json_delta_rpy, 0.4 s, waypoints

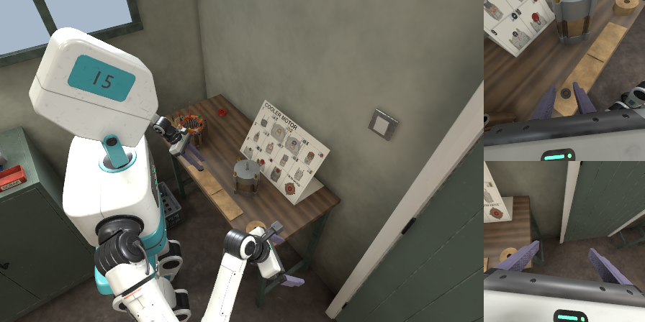R 490 -297 1021, 61 3 -79, 4 -100 0, 128. L 318 349 833, 52 -27 -81, -46 -89 0, 44. Camera 243 -632 1891, 19 65 -73, 96 -28 0

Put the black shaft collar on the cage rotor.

{"right": {"position": {"x": 0.1, "y": -0.1, "z": -0.2}}, "left": {"position": {"x": 0.0, "y": 0.1, "z": -27.0}}}
